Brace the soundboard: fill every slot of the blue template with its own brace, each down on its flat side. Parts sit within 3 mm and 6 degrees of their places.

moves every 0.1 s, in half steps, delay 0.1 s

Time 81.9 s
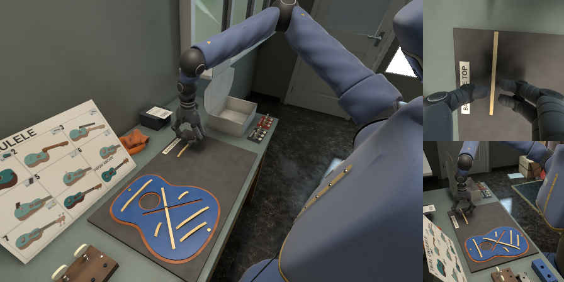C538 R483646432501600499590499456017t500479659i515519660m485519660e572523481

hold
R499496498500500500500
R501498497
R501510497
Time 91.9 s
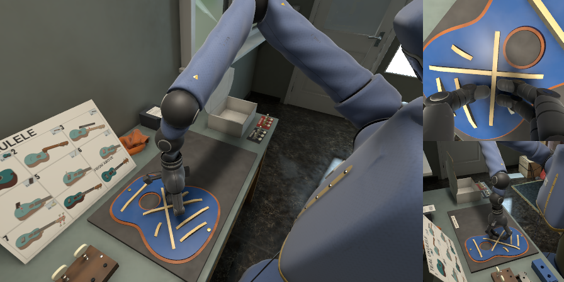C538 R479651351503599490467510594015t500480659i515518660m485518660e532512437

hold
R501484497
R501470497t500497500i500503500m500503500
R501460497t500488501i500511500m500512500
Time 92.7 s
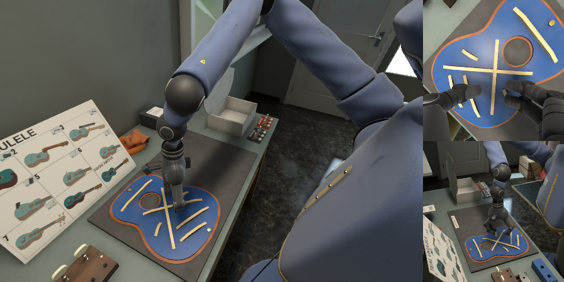C538 R478640351498599490467509594043t500466659i515532660m485532660e537506439

R485436495496500532500
R481432495496500538500e554468532
R476434495495500541500e553472530
R474434494496500543500
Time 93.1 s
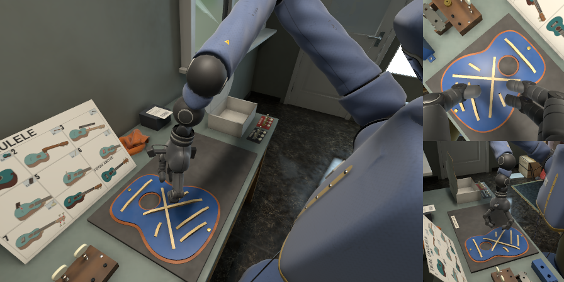C538 R474627351474596487465503594044t500466659i515532660m485532660e547499444

R472436494495500545500
R472442494494500544500
R474452495496500538500
R481466495497500529500
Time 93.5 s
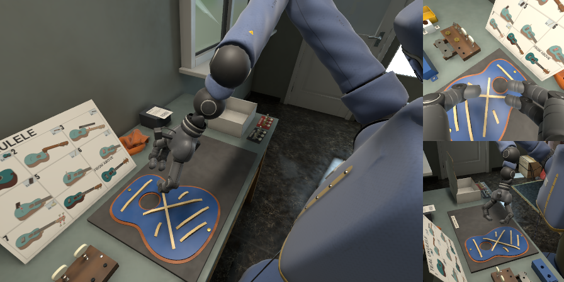C538 R467614350446582484466496594044t500466659i515532660m485532660e556495450

R490478496499500518500
R496488495499500509500
hold
hold
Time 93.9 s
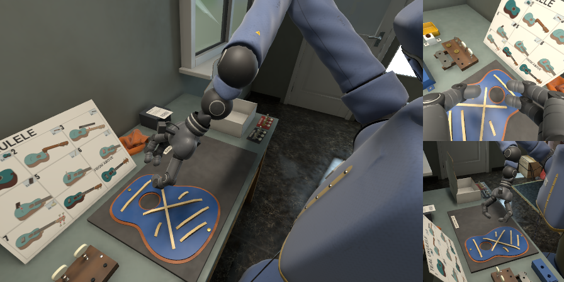C538 R465610350437575483467493594044t500466659i515532660m485532660e559495452

hold
hold
hold
R501500497
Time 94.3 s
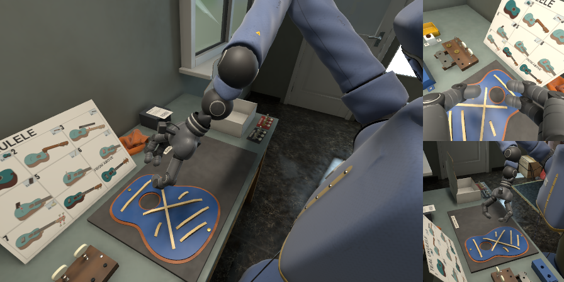C538 R465610350436575483467493594044t500466659i515532660m485532660e559495452

hold
hold
hold
hold
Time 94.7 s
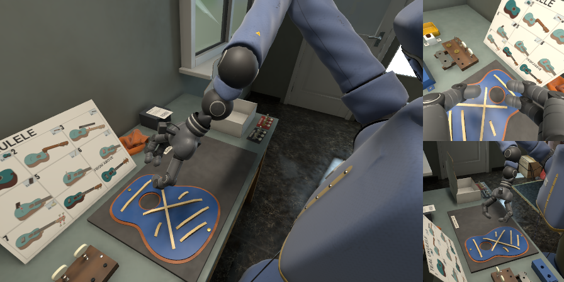C538 R465610350437575483467493594044t500466659i515532660m485532660e558495452

done
